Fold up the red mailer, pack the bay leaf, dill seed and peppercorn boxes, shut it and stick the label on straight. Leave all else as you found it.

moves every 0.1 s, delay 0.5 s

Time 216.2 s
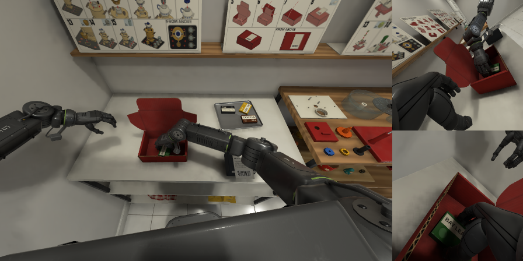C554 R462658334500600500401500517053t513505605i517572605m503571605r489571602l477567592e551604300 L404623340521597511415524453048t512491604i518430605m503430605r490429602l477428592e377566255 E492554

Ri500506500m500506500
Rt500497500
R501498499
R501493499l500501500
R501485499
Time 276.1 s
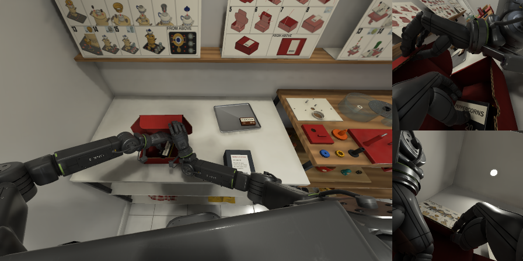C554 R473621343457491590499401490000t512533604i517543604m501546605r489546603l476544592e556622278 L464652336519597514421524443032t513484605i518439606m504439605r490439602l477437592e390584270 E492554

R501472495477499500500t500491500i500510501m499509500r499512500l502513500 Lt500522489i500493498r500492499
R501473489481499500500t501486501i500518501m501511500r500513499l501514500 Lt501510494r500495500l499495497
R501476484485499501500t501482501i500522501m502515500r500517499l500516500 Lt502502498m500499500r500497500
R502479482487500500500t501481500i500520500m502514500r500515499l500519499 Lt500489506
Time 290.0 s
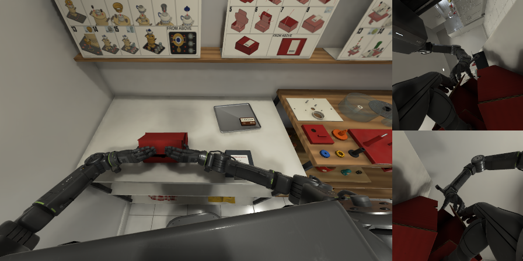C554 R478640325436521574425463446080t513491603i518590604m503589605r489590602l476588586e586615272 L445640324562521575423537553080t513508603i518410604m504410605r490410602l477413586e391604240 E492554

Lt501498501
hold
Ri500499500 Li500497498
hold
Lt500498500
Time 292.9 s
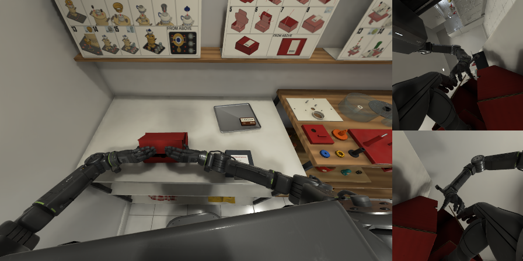C554 R478640325436521574425463446080t513491603i518582606m503589605r489590602l476588586e586615272 L445640324562521575423537553080t513507603i517411604m504410605r490410602l477413586e391604240 E492554

Rt501502501i500497501 L501500499500500500500e488475521
Le490475522
Le492476523
Le494476523
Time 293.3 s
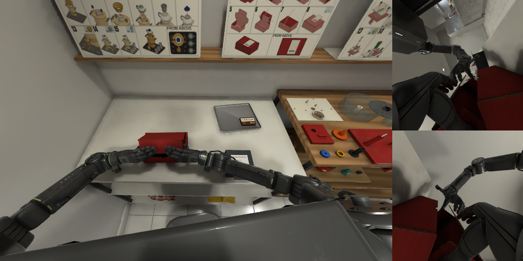C554 R478640325436521574425463446080t513492603i518583605m503589605r489590602l476588586e586615272 L446640325562521575423537553080t513507603i517411604m504410605r490410602l477413586e388599243 E492554

Rt501502500 Le496477524
R502498500 L498497499499500500500e496479519
R504494499498501500500 L496493499498500500500e495483510
R508488499496501501500 L492486498495500499500e492484499
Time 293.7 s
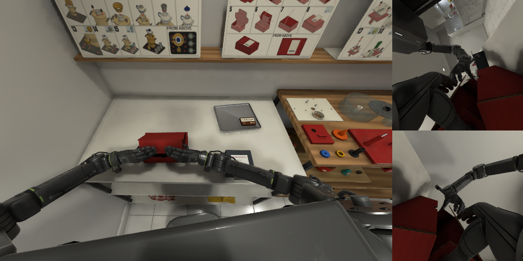C554 R478640325436521574425463446080t513492603i517583606m503589605r489590602l476588586e586615272 L446640324562521576423537553080t513507603i517411604m504410605r490410602l477413586e384591250 E492554

R513480498493502502500 L488477498493500498500t501499500
R520474498492502502500 L481469498491500498500
R528470498492502502500 L472463499491499498500
R540470500493501502500t499498501 L465460501491499498500t499503501
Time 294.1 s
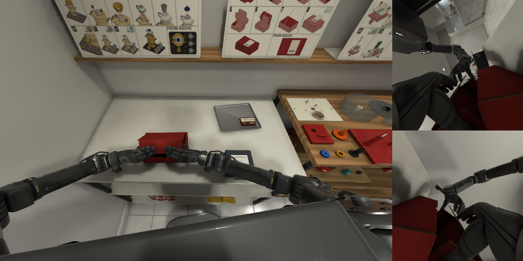C554 R478639325436521574425463446080t513492603i517583606m503589605r489590602l476588586e586615272 L445639324562521576423537552080t513507603i517411604m504410605r490410602l477413586e383585255 E492554

R552473502494501501500t499497501 L461458502489498499500t499504501
R558477507491501499500t499497500i500504499 L469458502483497500500
R554483511486502495500i500507499 L485461501474495501500
R543488517479502490500t500499500i500508498 L501466500466493502500
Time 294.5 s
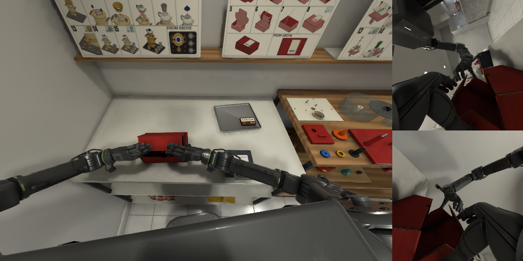C554 R483633324438526574424458451079t514493603i517582606m503589605r489590602l476588586e593611272 L440632324562526574424543549080t514506603i517411604m504410605r490410602l477413586e379578253 E492554

R530494523472503485500 L512469500460492502500
R520498527467504482500 L517471500458491502500
R515500528465505482500 L518473500459491502500
R514501528466505481500 L518475500461491502500
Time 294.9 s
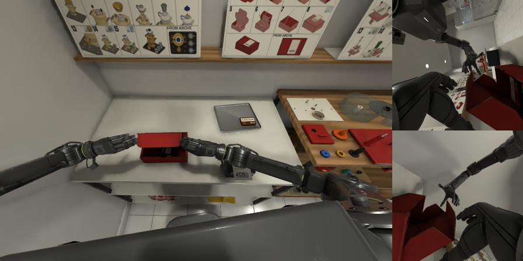C554 R499626326439533572423454456080t513490603i518585606m503589605r489590602l476588586e606600271 L430620325560538570423550539080t513511603i517411604m504410605r490410602l477413586e374569247 E492554

R514501528465505481500e475412560 L519476500461491502500e500478510
R514501530465505480500 L524477500462490502500
R513503534465505479500 L537481503468487502500
R509506539467505480500 L551486506475484503500
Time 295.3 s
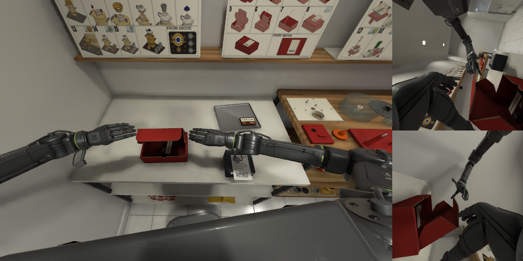C554 R506626332448563558415455472080t513490603i518589604m503589605r489590602l476588586e610581284 L434612325553567553419558508080t513510603i517411604m504410605r490410602l476413586e372561243 E492554

R498511548475505483500 L568492510483482504500
R483516553483503488500e427486538 L577495511490480504500
R465522552e433518531 L571497510495482504500
R451527545e434536525 L557498507498486503500
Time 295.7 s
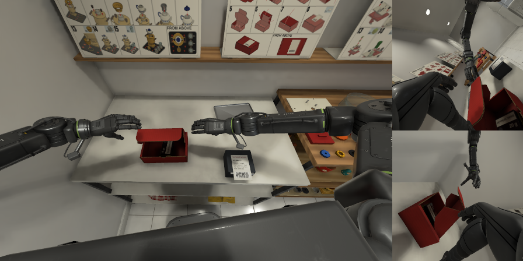C554 R509628340464588531407465491080t513490603i518589604m503589605r489590602l476588586e601556302 L441606324547584527418553477080t513510603i517411604m504410605r490410602l477413586e372555246 E492554

R437531530e434543519 L535499503500491502500
R428532515500500500500 L518500500
R425531502
R430529495e443540501
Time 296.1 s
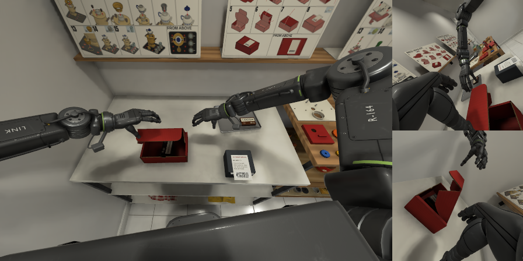C554 R508633354478597511402478501080t513490603i518589604m503589605r489590602l476588586e581546314 L461605328538590522423544454080t513510603i517411604m504410605r490410602l477413586e378545261 E492554

R445527490e458537497
R461524488e472534495
R475522487
R484519487 L502499499
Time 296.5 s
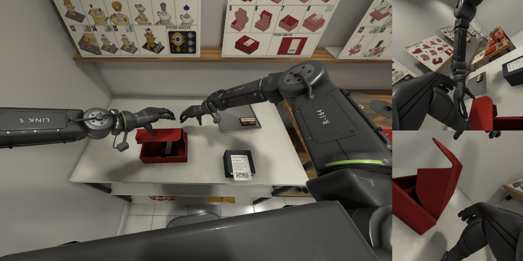C554 R488642362480598509402480502080t513490603i518589604m503589605r489590602l476588586e560557319 L470604329535591524426542448080t513510603i517411604m504410605r490410602l477413586e384537269 E492554

R489515488
R493511491
hold
hold
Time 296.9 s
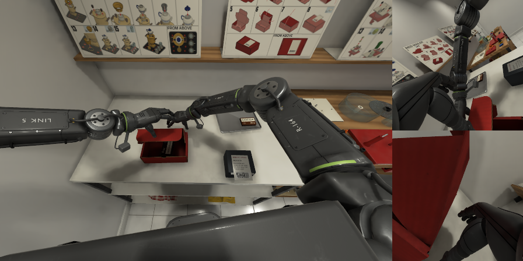C554 R475650361480598509402480502080t513490603i518589604m503589605r489590602l476588586e550567319 L470605329535591525426543448080t513510603i517411604m504410605r490410602l477413586e384538270 E492554

hold
hold
hold
hold
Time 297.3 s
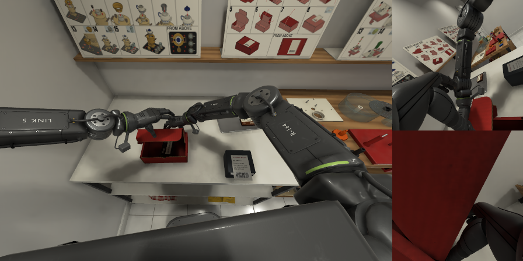C554 R471654358479597510402479502080t513490603i518589604m503589605r489590602l476588586e548571318 L470605329535591525426543448080t513510603i517411604m504410605r490410602l477413586e384538270 E492554

hold
R501499498
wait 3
L501503501500499500500
R501499498500499500500 L502508503
L502516505500498500500
R500499498500498500500 L502521505500498500500
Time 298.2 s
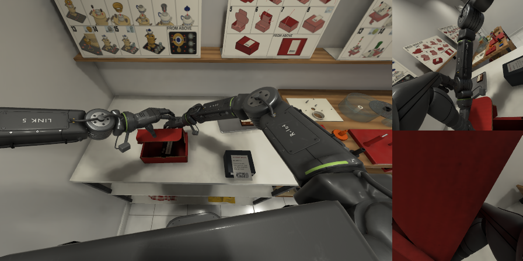C554 R471654357479597510402479501080t513490603i518589604m503589605r489590602l476588586e548571318 L470605329535591524426543448080t513510603i517411604m504410605r490410602l477413586e384538270 E492554

Rt500499500 L501524502
L501524498
L501524493
R501499498 L501524490500499501500
L502524488
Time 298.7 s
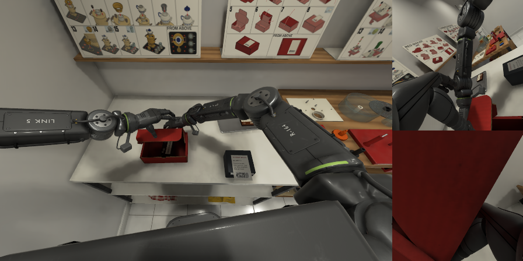C554 R471654357479597509402479501080t513490603i518589604m503589605r489590602l476588586e548571318 L470608330535591525426542447080t513510603i517411604m504410605r490410602l477413586e385541272 E492554

L502524487
L502524489t500501500
L501525493499500501500
L501525498498500503500
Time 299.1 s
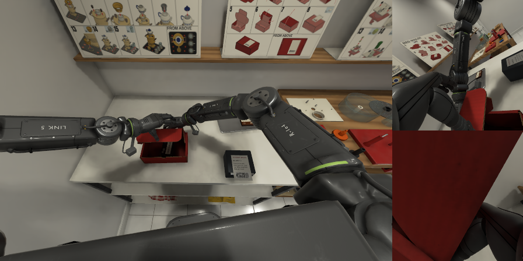C554 R471654357479597509402479500080t513489603i518589604m503589605r489590602l476588586e548571318 L470615329534591525427542446080t513510603i517411604m504410605r490410602l477413586e384548272 E492554

Rt500501500 L502525502497500504500
L502525506496500505500
L503525508496500506500
L502523508496500506500
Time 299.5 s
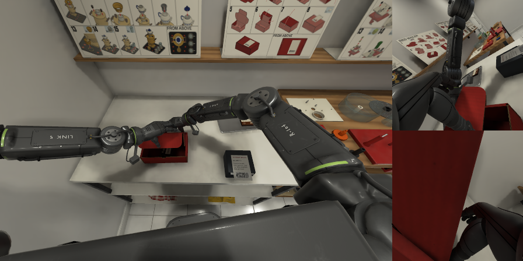C554 R471654357479597509402479499080t513489603i518589604m503589605r489590602l476588586e548571318 L470623326533591525427542446080t512511603i517411604m504410605r490410602l477413586e384553272 E492554

Rt501499500 L502522507497500506500
L502520504497500505500
L502519502497500505500
L502517500497500504500t497498500
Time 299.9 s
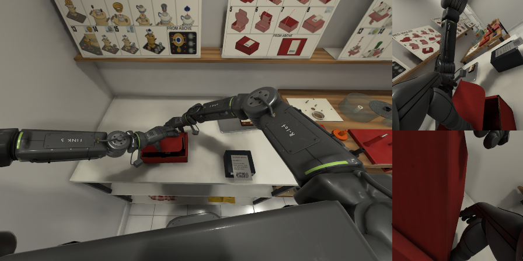C554 R471654357479597509402479499080t512490603i518589604m503589605r489590602l476588586e548571318 L471631327530593522425537445080t513511603i517411604m504410605r490410602l477413586e387556277 E492554

L502515499498500504500t496497501
Rt501500500 L502513498498500504500
L502510498t495496501i501504502
Rt501501500 L501507498t495495501i501506502
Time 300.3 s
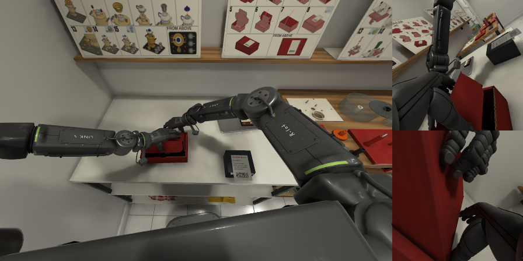C554 R471654357479597509402479499080t513489603i518589604m503589605r489590602l476588586e548571318 L471638329524595518423530443080t515512603i517410604m504410605r490410602l477413586e392556282 E492554

hold
Ri501500500 L501503499499501501500t495495501i501508502
Rt501501500 Lt494495501
Li501510503
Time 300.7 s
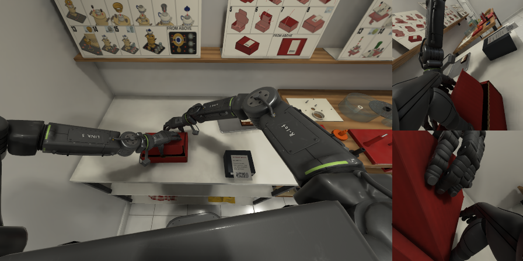C554 R471654357479597509402479499080t513489603i517589604m503589605r489590602l476588586e548571318 L471642329521597516423526442080t515513603i517407602m504410605r490410602l477413586e394556284 E492554

Li501512504m500501501
Rt500501500 Lt494495501i501514505
Rt500502500 Lt494494501i501516505
hold
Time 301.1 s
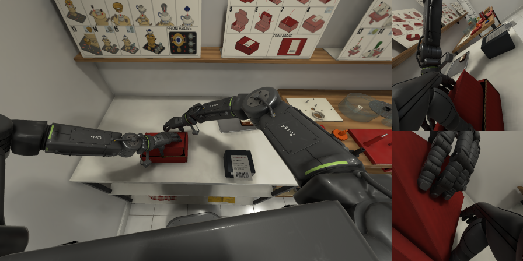C554 R471654357479597509402479500080t513491603i517589604m503589605r489590602l476588586e548571318 L471643329520597515423525442080t514512603i517407602m504410605r490410602l477413586e394557284 E492554

Lt495493501m500500499
Li500514503
Rt501500500i502501500 Lt496493501
Lt496493502
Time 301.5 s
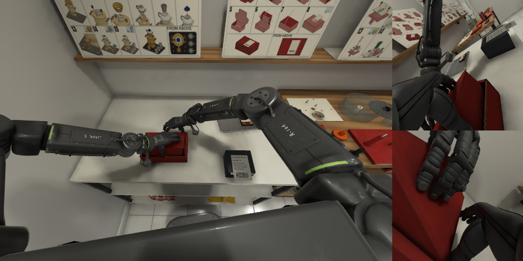C554 R471654357479597509402479500080t513492603i517589604m503589605r489590602l476588586e548571318 L471643329520597515423525442080t513512603i518410604m504410606r490410602l477413586e394557284 E492554

Lt496492502
hold
hold
Lt496492501
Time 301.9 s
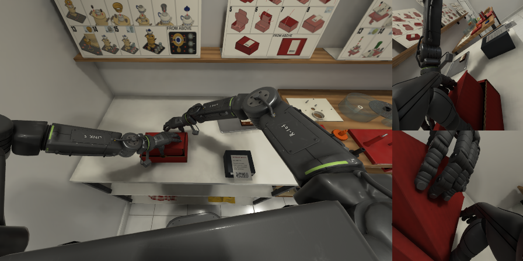C554 R471654357479597509402479500080t513494603i517589604m503589605r489590602l476588586e548571318 L471643329520597515423526442080t512511603i518412604m504411605r490410602l477413586e394557284 E492554

hold
Ri501500500 Lt496493501
Lt496494501
Lt496495500
Lt496496500
hold
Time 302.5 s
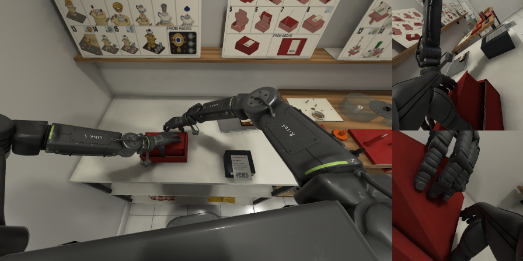C554 R471654357479597509402479500080t513494603i518589604m503589605r489590602l476588586e548571318 L471643328520597515423525442080t512510603i518412604m504411605r490410602l477413586e394557284 E492554

Li499513503
hold
Lt496497500
hold
hold
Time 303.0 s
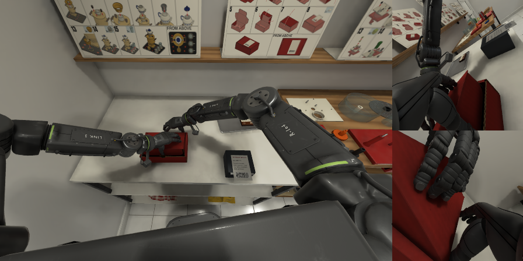C554 R471654357479597509402479500080t513494603i518589604m503589605r489590602l476588586e548571318 L471643328520597515422525442080t513509603i518412604m504411605r490410602l477413586e394557284 E492554

Ri502501500
hold
hold
Lt497497500
hold
hold
Ri501500500
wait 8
L500501497t496497500
L500501495499500502500
Rt500499500 L501503491498500503500
Rt499497500 L501504489496499505500i501512502
Rt499496500 L501507488495499506500i501511502
L501510489495499507500
Ri499500500 L501512491496500506500
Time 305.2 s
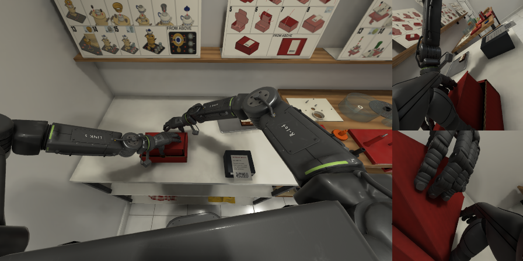C554 R471654357479597509402479500080t513494603i518589604m503589605r489590602l476588586e548571318 L471643328520597515422525442080t513509603i517413605m504411605r490410602l477413586e394557284 E492554

L501513494497500505500
L500513496t499499500
L500511497i501506501
L500510498t500499500
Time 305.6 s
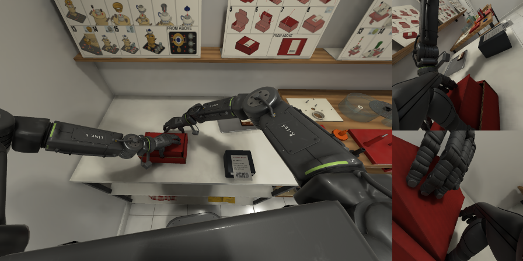C554 R471654357479597509402479500080t513490603i519589604m503589605r489590602l476588586e548571318 L471644325516598512422520440080t512508603i517416605m504411605r490410602l477413586e397553287 E492554

L500509498t500499500
L501506499
hold
Lm500500501
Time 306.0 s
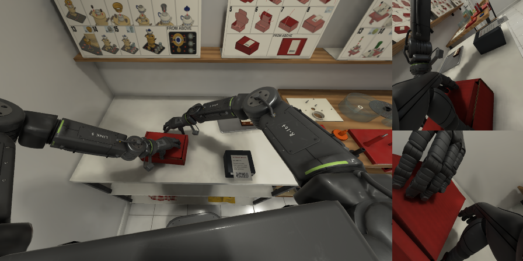C554 R471654357479597509402479500080t513489603i518589604m503589605r489590602l476588586e548571318 L471648324512599509422515439080t511507602i517418606m504411605r490410602l477413586e400553290 E492554

Lt500499501
hold
Lt500499500i501506501
Lt500499500
